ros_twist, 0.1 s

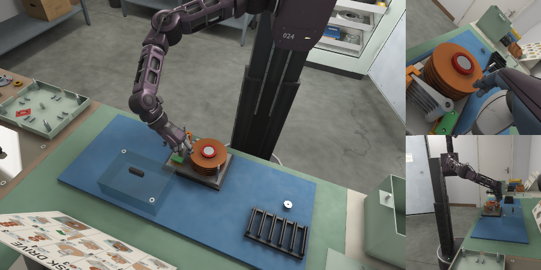R 461 -351 120, 3 4 -100, 24 97 4, 80, tips 13 -9 104, 19 88 105, 5 79 106, -9 34 55, -18 32 50. Base. Camera 995 -226 799, -67 -6 -74, -14 99 5

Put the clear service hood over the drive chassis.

twist: {linear: {x: 0.000, y: 0.000, z: 0.000}, angular: {x: 0.00, y: 0.00, z: 0.00}}
gripper: {position: 0.081}
thumb: {thumb_x: 0.000, thumb_y: 0.000, thumb_z: 0.000}
index: {index_x: 0.000, index_y: 0.000, index_z: 0.000}
middle: {middle_x: 0.004, middle_y: 0.030, middle_z: -0.007}
ring: {ring_x: 0.000, ring_y: 0.000, ring_z: 0.000}
little: {little_x: 0.000, little_y: 0.000, little_z: 0.000}
cmd_vel: {linear: {x: 0.000, y: 0.000}, angular: {z: 0.00}}
